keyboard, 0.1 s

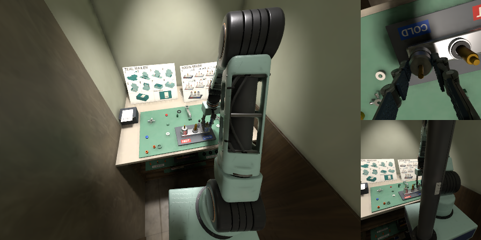R 174 615 497, 0 100 0, -98 0 -19, 39. Base. Camera 712, 0 75 66, 100 0 0

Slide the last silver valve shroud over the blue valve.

> z12
